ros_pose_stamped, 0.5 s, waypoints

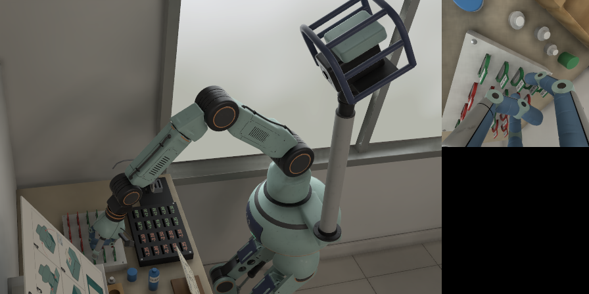R 603 87 66, 31 0 -95, 95 0 31, 36, tips 0 28 102, 22 13 147, -22 12 147. Base. Camera 751 1260 1383, -31 -74 -60, -95 30 12
pose: {position: {x: 0.6028, y: 0.0875, z: 0.0658}, orientation: {x: 0.698, y: 0.699, z: 0.111, w: 0.110}}
gripper: {position: 0.0359}
thumb: {thumb_x: 0.0000, thumb_y: 0.0278, thumb_z: 0.1022}
index: {index_x: 0.0216, index_y: 0.0128, index_z: 0.1470}
middle: {middle_x: -0.0217, middle_y: 0.0121, middle_z: 0.1467}
base: {forward: 0.0000, left: 0.0000, turn_left: 0.000}

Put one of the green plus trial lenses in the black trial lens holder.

pose: {position: {x: 0.6028, y: 0.0875, z: 0.0598}, orientation: {x: 0.698, y: 0.699, z: 0.111, w: 0.110}}
gripper: {position: 0.0338}
thumb: {thumb_x: 0.0000, thumb_y: 0.0277, thumb_z: 0.1023}
index: {index_x: 0.0206, index_y: 0.0118, index_z: 0.1470}
middle: {middle_x: -0.0195, middle_y: 0.0110, middle_z: 0.1467}
base: {forward: -0.0002, left: -0.0002, turn_left: 0.000}
